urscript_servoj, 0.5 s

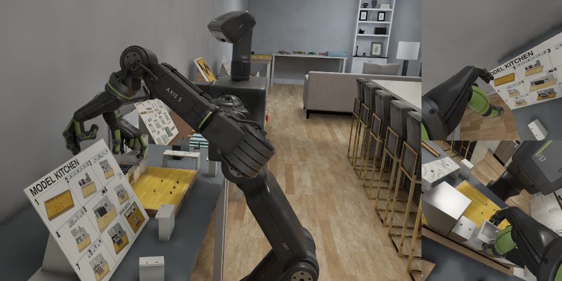R joints 88 18 -93 75 120 -105 -120, 424 -77 111, 1 1 -100, -100 1 -1, 49, tips 15 13 124, 24 77 125, 6 77 125, -10 43 56, -22 42 51. L joints 95 108 -58 116 93 -89 18, 302 499 316, -1 0 -100, -98 -17 1, 73, tips 15 -3 125, 24 -91 126, 7 -91 125, -10 -40 66, -21 -39 60. Torso joints 455. Base. Camera -83 1331 598, 14 -95 -28, -99 -15 4
servoj([1.5299, 0.3176, -1.6279, 1.3018, 2.0990, -1.8254, -2.1017]) # right
rq_move(126) # right
set_thumb([0.015, 0.013, 0.124]) # right
set_index([0.024, 0.077, 0.125]) # right
set_middle([0.006, 0.077, 0.125]) # right
set_ring([-0.010, 0.043, 0.056]) # right
set_little([-0.022, 0.042, 0.051]) # right
servoj([1.6612, 1.8924, -1.0153, 2.0292, 1.6271, -1.5502, 0.3211]) # left
rq_move(60) # left
set_thumb([0.015, -0.003, 0.125]) # left
set_index([0.024, -0.091, 0.126]) # left
set_middle([0.007, -0.091, 0.125]) # left
set_ring([-0.010, -0.040, 0.066]) # left
set_little([-0.021, -0.039, 0.060]) # left
set_torso([0.455])
set_base([0.000, 0.000, 0.0000])

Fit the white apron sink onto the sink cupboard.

servoj([1.5203, 0.3155, -1.6269, 1.2956, 2.0891, -1.8207, -2.1056]) # right
rq_move(165) # right
set_thumb([0.016, 0.036, 0.120]) # right
set_index([0.023, 0.065, 0.124]) # right
set_middle([0.006, 0.066, 0.122]) # right
set_ring([-0.010, 0.042, 0.056]) # right
servoj([1.6594, 1.8967, -1.0203, 2.0333, 1.6266, -1.5427, 0.3209]) # left
rq_move(61) # left
set_middle([0.006, -0.091, 0.125]) # left
set_torso([0.457])
set_base([0.000, 0.000, -0.0002])
